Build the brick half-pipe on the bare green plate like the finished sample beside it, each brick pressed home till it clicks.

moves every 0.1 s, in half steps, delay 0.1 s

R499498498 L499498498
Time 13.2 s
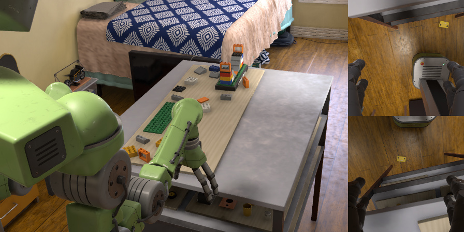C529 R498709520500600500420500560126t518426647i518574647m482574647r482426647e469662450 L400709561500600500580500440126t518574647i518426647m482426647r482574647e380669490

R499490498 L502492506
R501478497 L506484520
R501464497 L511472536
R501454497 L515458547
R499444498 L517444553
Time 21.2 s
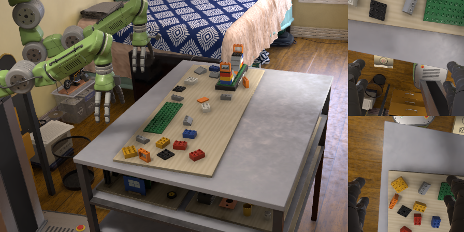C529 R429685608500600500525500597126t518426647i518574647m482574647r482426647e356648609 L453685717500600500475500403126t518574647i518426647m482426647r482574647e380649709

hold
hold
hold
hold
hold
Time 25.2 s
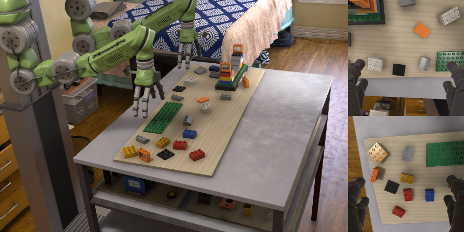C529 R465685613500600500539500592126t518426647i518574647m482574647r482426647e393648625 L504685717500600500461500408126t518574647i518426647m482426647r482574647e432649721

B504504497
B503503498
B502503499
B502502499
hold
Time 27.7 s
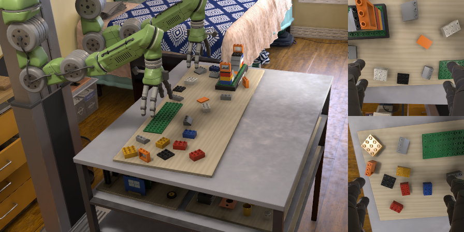C529 R472685613500600500542500591126t518426647i518574647m482574647r482426647e400648628 L514685716500600500458500409126t518574647i518426647m482426647r482574647e442649722

B502502499
B502502499
hold
hold
hold
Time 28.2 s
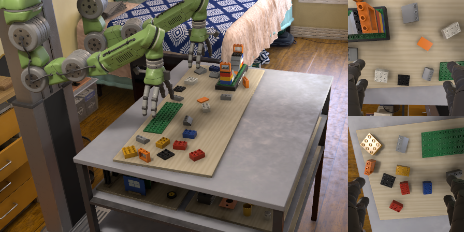C529 R473685613500600500542500591126t518426647i518574647m482574647r482426647e401648628 L516685716500600500457500409126t518574647i518426647m482426647r482574647e443649722

hold
R494504499500482500500t500505500i500495500m500495500r500505500 L493498523500506500500
R497512499500462500500t500511500i500489500m500489500r500511500 L493498549500512500500
R496518500500442500500t500512500i500489500m500489500r500511500e499516498 L491498576500520500500e500500512
R494522502500428500500t500510499i500489499m500489499r500511499 L489498595500524500500
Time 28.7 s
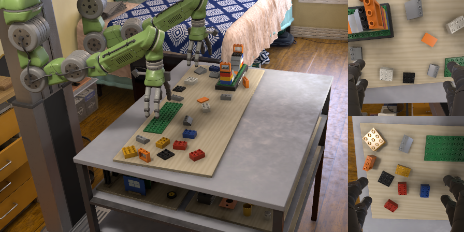C529 R472687613500600500518500598112t518436647i518564647m482564647r482436647e400649628 L515685725500600500450500413126t518574647i518426647m482426647r482574647e442650725

R493528500500416500500t500507500i500489500m500489500r500511500 L486500613500528500500
R494528499502408499500t500505500i500489500m500489500r500511500 L485498623500530500500
R493530500502404499500t500505500i500488500m500488500r500512500 L485498626502532499500
R493530497499404498500t500506500i500489500m500489500r500511500 L485498623502532499500
R493532497499404498500t500507500i500496500m500496500r500504500 L487496610502528499500
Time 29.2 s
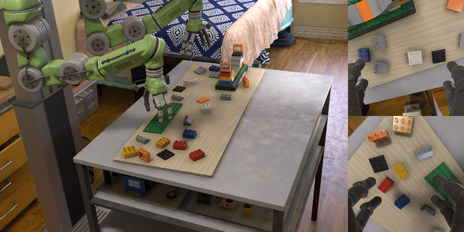C529 R471695613500600500439500579086t518446647i518548647m482548647r482452647e398651628 L512685757500600499428500431126t518574647i518426647m482426647r482574647e443650737

R494532499500404500500t500508500i500496500m500496500r500504500 L488498593502524499500
R494530499500404500500i500499500m500499500r500501500 L489498566502518499500
R492530498500402500500t500506500i500484498m500484498r500516498e497504499 L492498543502512499500e505492518
R492530498500402500500t500499500i500499500m500499500r500501500 L494496520e503492508
R492530498502404499500t500499500i500499500m500499500r500501500 L496496505
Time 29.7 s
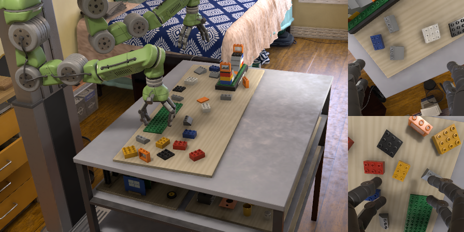C529 R470704613499600500400499501066t518455647i518537646m482537646r482463646e395652629 L510685774500600499419500442126t518574647i518426647m482426647r482574647e444649744

R493530497501404497500t500502500i500506501m500506501r500494501
R493530497499406498500t500503500
R494528499500416500500i500502500m500502500r500498500
R494524499500428500500
R494524499500450500500
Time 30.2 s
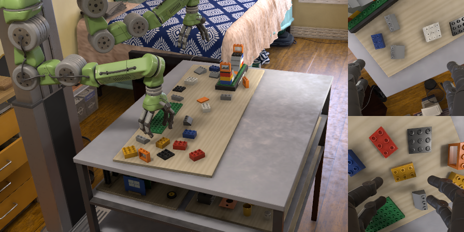C529 R469712613499600500430500429071t518456647i518543647m482543647r482457647e394653629 L510685774500600500419500442126t518574647i518426647m482426647r482574647e444650744

R496524500500470500500
R497516499
R496504498501496497500
Re504562500
Re508562497 L497498499
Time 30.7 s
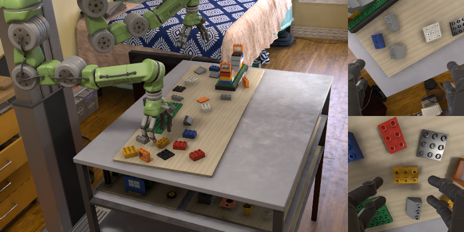C529 R469715613500600500440500420071t518456647i518543647m482543647r482457647e393654629 L510685774500600500419500442126t518574647i518426647m482426647r482574647e444649744

Re511560498
Re511560498
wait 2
R499520498t500506500i500495500m500495500r500505500
R499538498t500511500i500489500m500489500r500511500
R499536498t500512500i500488500m500488500r500512500
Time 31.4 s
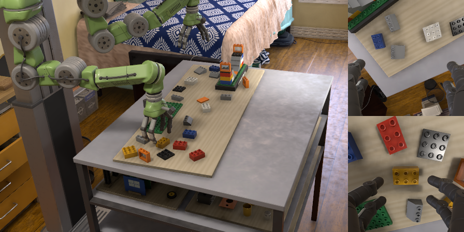C529 R469719613500600500440500420062t518461647i518540647m482540647r482460647e393656629 L510685774500600500419500442126t518574647i518426647m482426647r482574647e444650744

R499520498t500512500i500488500m500488500r500512500
R497508499500500500500t500512500i500488500m500488500r500512500
Rt500503500i500498500m500498500r500502500
Rt500514496i500479494m500481494r500519494
Rt500527488i500460482m500465483r500535483
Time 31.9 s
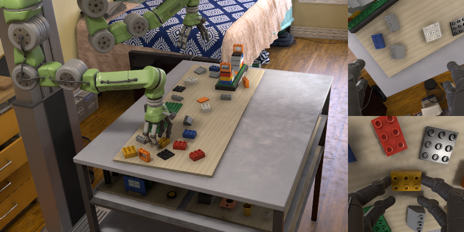C529 R469722613500600500440500420043t518471647i518530647m482525646r482475646e394657629 L510685774500600500419500442126t518574647i518426647m482426647r482574647e444650744

Rt500536482i500449471m500455473r500545473
Rm500469481r500531481
Rt500538482i500446469m500475486r500525486
hold
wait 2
R498480508500506500500m500475483r500525483
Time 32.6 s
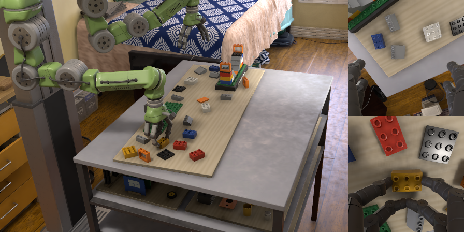C529 R469722613500600500440500420040t518474646i518530646m482505640r482495640e394657629 L510685774500600500419500442126t518574647i518426647m482426647r482574647e444650744

R502462522500512500500
R507466552500526500500
R510482583500542500500
R512492606500552500500
R514492616500558500500
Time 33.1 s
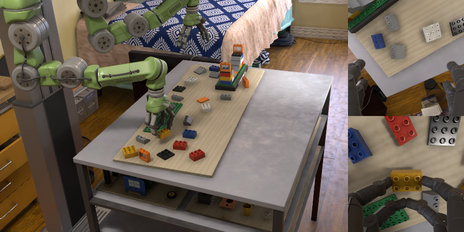C529 R471716626500600500423500437040t518474646i518530646m482505640r482495640e395657634 L510685774500600500419500442126t518574647i518426647m482426647r482574647e444650744

R514494619500560500500
R515494618502560499500
R515494618502560499500
R516494620502562499500
R516494620502562499500
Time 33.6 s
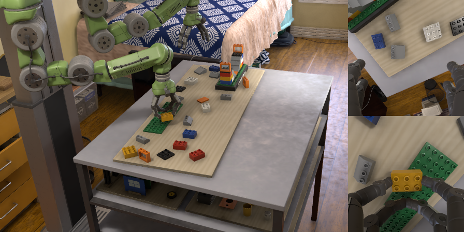C529 R477715658499600499401499486040t518474646i518530646m482505640r482495640e402659645 L510685774500600500419500442126t518574647i518426647m482426647r482574647e444650744

R514494616502560499500
R512496601502552499500
R509500577502540499500
R504506547502524499500
R501512523503512498500
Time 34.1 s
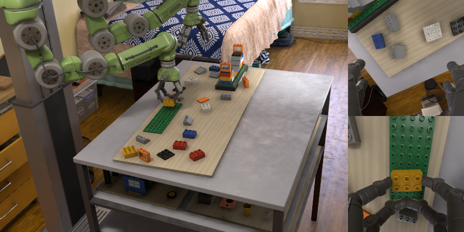C529 R481715685499600499405500531040t518474646i518530646m482505640r482495640e410659656 L511685774500600500419500442126t518574647i518426647m482426647r482574647e444649744

R499508506503506498500
R497504499
hold
hold
R499504498
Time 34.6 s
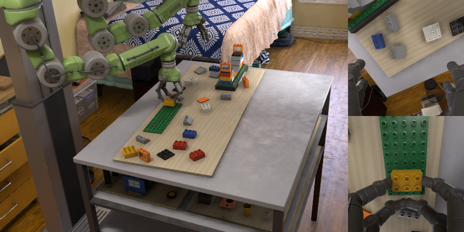C529 R481717687500600500406500535040t518474646i518530646m482505640r482495640e410661656 L510685774500600500419500442126t518574647i518426647m482426647r482574647e444649744

R499510498
R498512497
R498512497
R496508498
R496504498
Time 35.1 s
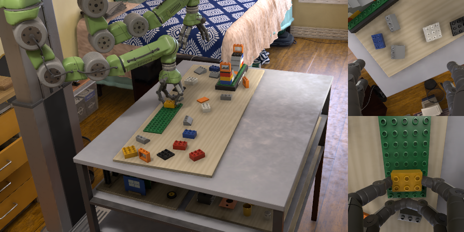C529 R481720686500600500406500535040t518474646i518530646m482505640r482495640e410662656 L510685774500600500419500442126t518574647i518426647m482426647r482574647e444649744

R499502498
Re509520504
Re508520505
R498502501
R497504499
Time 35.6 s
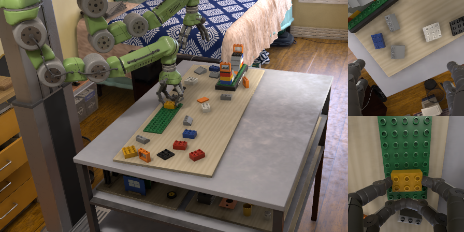C529 R481720686500600500406500535040t518474646i518530646m482505640r482495640e410663656 L510685774500600500419500442126t518574647i518426647m482426647r482574647e444649744

R496506498e503514501 Le503498501
R496512498e503516501 Le501496502
R496516498e503512501 Le501496502
R496518498501500502500
R493522497
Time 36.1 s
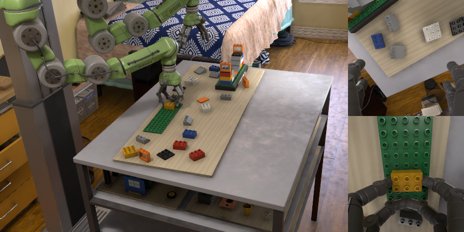C529 R481721686500600500406500535040t518474646i518530646m482505640r482495640e411665656 L510685774501600500419500442126t518574647i518426647m482426647r482574647e444649744

R493526497
R492530495501500502500
R491530496
hold
hold
hold
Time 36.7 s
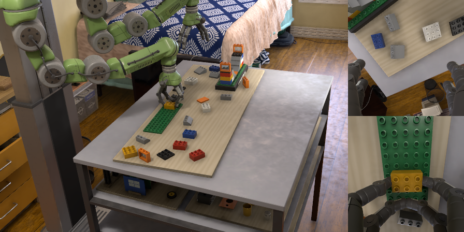C529 R481721686500600500406500535040t518474646i518530646m482505640r482495640e411665657 L510685774501600500419500442126t518574647i518426647m482426647r482574647e444649744

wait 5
Rm500476483r500524483
Rt500538482i500446471
Rm500477483r500523483
R493524497t500520493i500469490m500489493r500511493 Lt500494500i500506500m500506500r500494500
R493516497t500499500i500499500m500503500r500497500 Lt500489500i500511500m500511500r500489500
R496508498i500500501m500504501r500496501 L499500498501500502500t500488500i500512500m500512500r500488500
R497502499502500499500t500499500i500501500m500505500r500495500 L499498498t500491500i500511500m500511500r500489500
R497498499t500499500i500501500m500504500r500496500 Lt500493500i500511500m500511500r500489500
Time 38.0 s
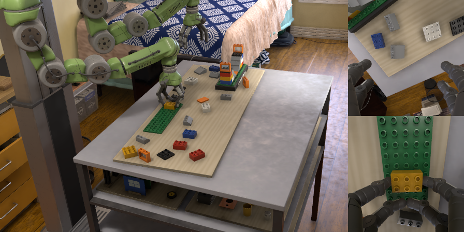C529 R482721686499600500406499535045t518472646i518533646m482508640r482492640e411665657 L510685774500600500419500442106t518561647i518439647m482439647r482561647e444649744

Rt500497500i500501500m500504500r500496500 Lt500495500i500511500m500511500r500489500
R496486493t500490500i500507500m500516504r500484504 Lt500495500i500511500m500511500r500489500
R496466486499500498500t500485501i500515500m500527506r500473506 Lt500494500i500511499m500511499r500489499
R493456462499502498500t500489501i500512500m500526506r500474506 Lt500493500i500511495m500511495r500489495
R487464430t500495500i500505500m500519503r500481503 Lt500492500i500512490m500512490r500488490
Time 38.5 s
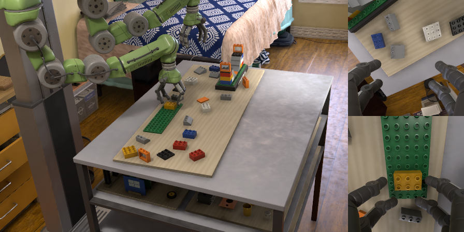C529 R481715683500600500406500535069t518458646i518544646m482532645r482468645e409664655 L510685774500600500419500442080t518552647i518456646m482456646r482544646e444648744

R482472400500504500500t500501500i500498500m500509501r500491501 Lt500491499i500506494m500506494r500494494
R477478382501506502500i500496500 Lt500491495i500504493m500504493r500496493
R475480374499506503500 Lt500491491
R472480373498504501500 Lt500494493
R468480374498504501500 Lt500495493
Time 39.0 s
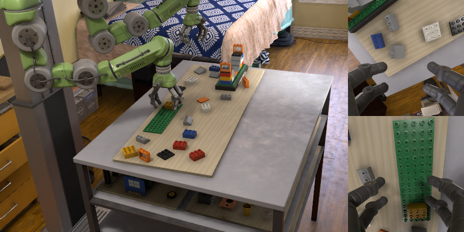C529 R475709653500600501408500539066t518459646i518542646m482541646r482459646e400664642 L510685773500600500419500442058t518538639i518464636m482464636r482536636e444648744

R463480374498506501500 Lt500495500i500507498m500507498r500493498
R460480376498506501500 L497502492t500501501i500501500m500501500r500499500
R455482377498504501500 L499508477t500499500i500502500m500502500r500498500
R453482376498504501500 L500514460t500501497i500497501m500497501r500503501
R451480377498506501500 L501522445
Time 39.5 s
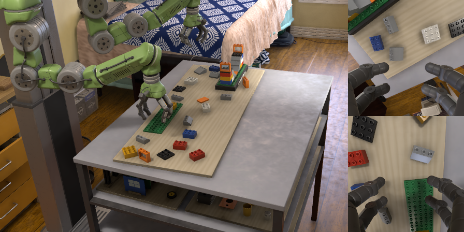C529 R465704621501600501410500543066t518459646i518541646m482541646r482459646e391661631 L511687769500600500419500442053t518535637i518467635m482467635r482533635e443650742

R447480379498506501500 L502526435t500500498
R442480383498506501500 L502530428
R438480383498506501500 L503530422i500499500m500499500r500501500
R437480386498506501500 L502532421
R433480386498506501500 L502532421
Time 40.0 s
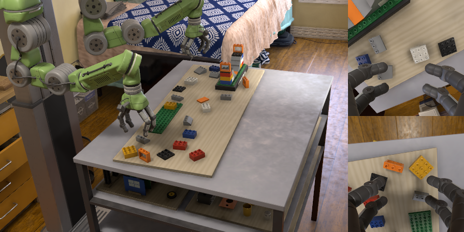C529 R450699590501600501413500548066t518459646i518541646m482541646r482459646e384659624 L512695750500600501419500442055t518535635i518465636m482465636r482535636e440655734

R430480388 L503534422
R427480392498504501500 L503534422
R425480396499506503500 L503532422
R420480396499506503500 L505532421e501522476
R419478398498506501500 L505532421e503522475
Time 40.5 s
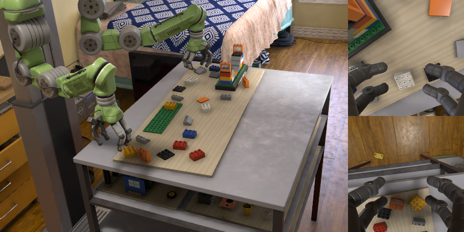C529 R431693561500600501415499552066t518459646i518541646m482541646r482459646e381657614 L513704729500600501419500442055t518535635i518464636m482464636r482536636e439660726

R416478401498506501500 L503532422e503520475
R414480405498506501500 L503532422
R411480407 L503532422
R407480409498504501500 L504532424
R413480418498506501500 L503532430
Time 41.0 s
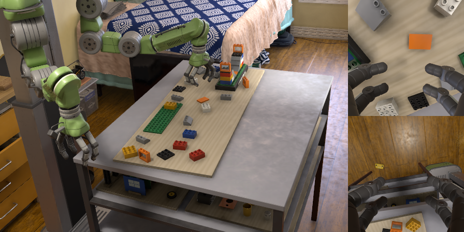C529 R407688536500600501417499556066t518459646i518541646m482541646r482459646e377651602 L515713708499600501419500442055t518535635i518464636m482464636r482536636e440664719

R424484432 L502528440
R439486449497504499500 L501526457
R456490464 L501522476
R474492481 L499518491
R490494495
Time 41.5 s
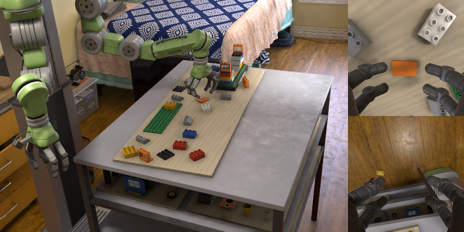C529 R393685523500600501419500559066t518459646i518541646m482541646r482459646e373647593 L515720697500600501419500442055t518535635i518464636m482464636r482536636e441666716

hold
hold
hold
L499498503
R500498504 L500498504
hold
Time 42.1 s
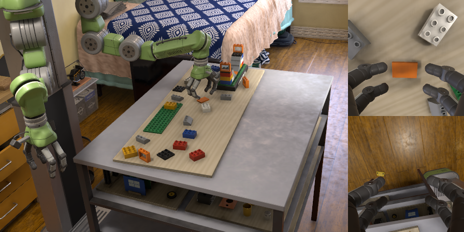C529 R393685523500600500419500559066t518459646i518541646m482541646r482459646e373647593 L515720697500600500419500442055t518535635i518464636m482464636r482536636e441666716

hold
hold
L499510503
L499520503
L499524503499500498500
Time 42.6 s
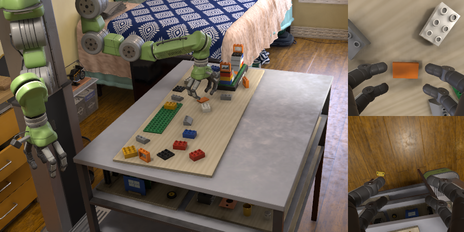C529 R393685523500600500419500559066t518459646i518541646m482541646r482459646e373647593 L515722698500600500419500442055t518535635i518464636m482464636r482536636e441667716

L499522503
R498498504 L499520503
L499512503
hold
hold
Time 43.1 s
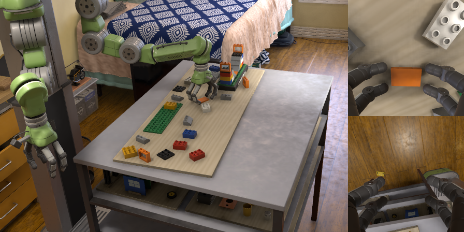C529 R393685523500600500419500559066t518459646i518541646m482541646r482459646e373647594 L516727698500600500419500442055t518535635i518464636m482464636r482536636e440669716

hold
L498504501t500495495i500505495m500505495r500495495
L498510501t500489495i500511495m500511495r500489495
L499510503t500489496i500511496m500512496r500488496
L499504503i500510499m500510499r500490499
Lt500505503i500502498m500503498r500497498
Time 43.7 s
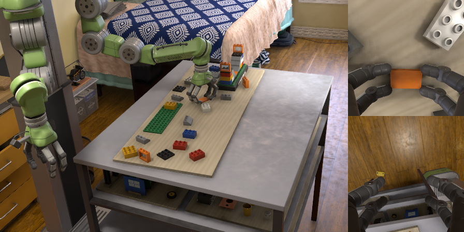C529 R393685523500600500419500559066t518459646i518541646m482541646r482459646e373647594 L516728698501600500419501442040t518528632i518472632m482472632r482529632e440670716

Lt500503502i500505497m500506497r500494497
hold
Lt500500501i500504498m500504498r500495498
hold
hold
L492486498500504500500
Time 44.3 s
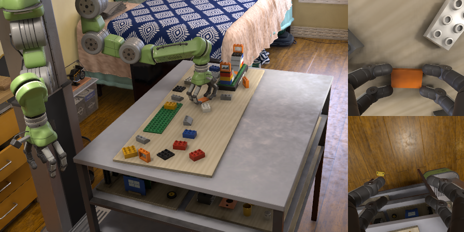C529 R393685523500600500419500559066t518459646i518541646m482541646r482459646e373647594 L516728698501600500419500442042t518530633i518473630m482473630r482529631e441670716

L483468492500510500500
L464460473500522500500t500498500
L441466455500536500500t500497499m500505499r500494498e463500490
L423470442500548500500t500496499i500504500r500493498e453506489
L414472436501556502500t500496498i500505499m500507498r500492497e451504490
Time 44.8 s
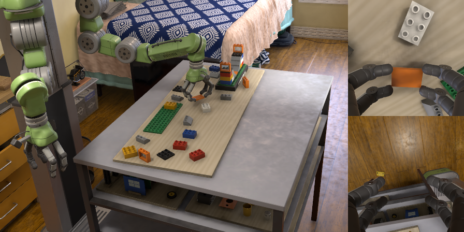C529 R393685523500600500419500559066t518459646i518541646m482541646r482459646e373647594 L507720691501600500409501459041t518530634i518473630m482473630r482529631e432669715

L412476432499558503500t500496498i500507498m500508497r500491497
L412484432499558503500t500496498r500491497
L412498432499558503500
L413508434499556503500
L426514443499548503500
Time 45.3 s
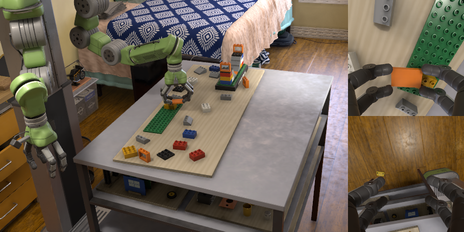C529 R393685523500600500419500559066t518459646i518541646m482541646r482459646e373647594 L483716672501600500401501511040t518530633i518473631m482472631r482528630e419670714

L442518456498538501500
L465520475498524501500
L482520490498512501500
L493512497
Lm500508497
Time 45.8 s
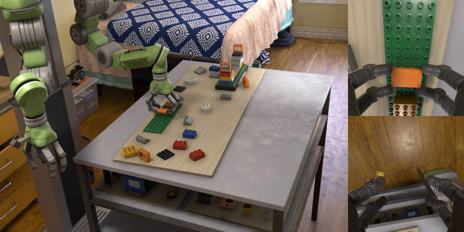C529 R393685523500600500419500559066t518459646i518541646m482541646r482459646e373647594 L472721664500600500406500535040t518530633i518473631m482472631r482528630e415673714

Li500507498
hold
hold
L499504503498496501500
L499510503497494499500
L499512503e498512501
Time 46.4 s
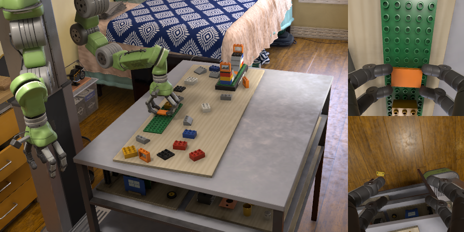C529 R393685523500600500419500559066t518459646i518541646m482541646r482459646e373647594 L473722664500600499405500533040t518530633i518473631m482472631r482528630e415673715

L498512504e500512500
R499498503 L497508502e502508499
L498506501
hold
L500500500
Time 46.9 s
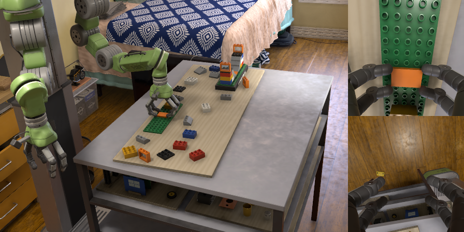C529 R393685523500600500419500559066t518459646i518541646m482541646r482459646e373647593 L472724664500600498405501532040t518530633i518473631m482472631r482528630e415675715

L501500502
L502502503r500491498
L500504504
L498506504m500508498
L498510504
L498512504501500502500
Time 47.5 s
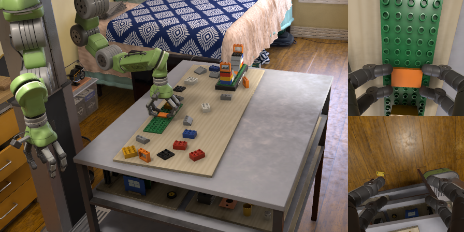C529 R393685523500600500419500559066t518459646i518541646m482541646r482459646e373647593 L473725664501600498405501532040t519530633i518473631m482472631r482528631e415675715

L498514504
L496516505m500508497
L496516505r500492498
hold
hold
L498506504t500498499i500504499m500504498r500496499
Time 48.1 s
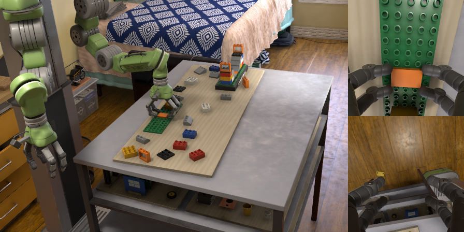C529 R393685523500600500419500559066t518459646i518541646m482541646r482459646e373647593 L473725664500600498405500532041t519530632i518473630m482472631r482528630e415675715

L499498503t500499500i500501500m500500501r500499500
L498496501t500501500i500499500m500499500r500501500
L498494501t500502500i500498500m500498500r500502500
L499490503499500498500t500503500i500497500m500497500r500503500
L498488504t500505503i500493504m500493504r500506504
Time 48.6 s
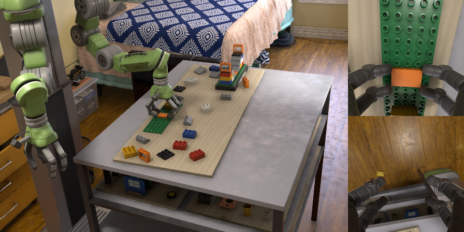C529 R393685523500600500419500559066t518459646i518541646m482541646r482459646e373647593 L473724663500600499405500532044t519531632i518472630m482471631r482530631e415675714

L495484503499500503500t500507508i500488512m500488511r500511512
L490478504499500506500t500508511i500488513m500489512r500510512
L482474502497500507500r500507509
L471476502494500506500
L462486503493500507500t500502502
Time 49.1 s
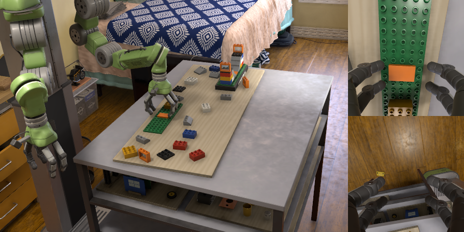C529 R393685523500600500419500559066t518459646i518541646m482541646r482459646e373647593 L469719663496600496405498532067t519540643i518458644m482458644r482542644e414672716

L459496502493500507500t500501500
L468502501494500506500t500500499
L478504502494500506500t500501500
L489508502t500501500
L497514502499500503500
